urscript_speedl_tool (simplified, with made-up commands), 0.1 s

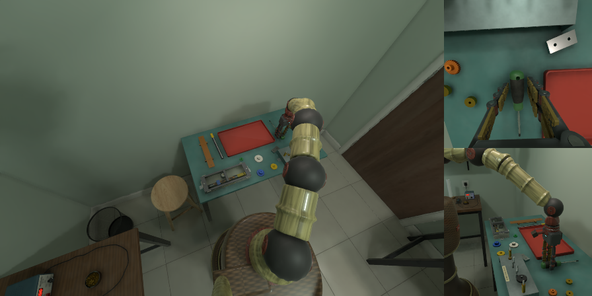R 430 962 758, 0 100 -1, -94 0 -35, 45. Base. Camera 1738, 0 83 55, 100 0 0

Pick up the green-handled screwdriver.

speedl(in_tool([0.000, 0.000, 0.000, 0.00, 0.00, 0.00]), a=5)
rq_move(245)
set_base([0.000, 0.000, 0.00])
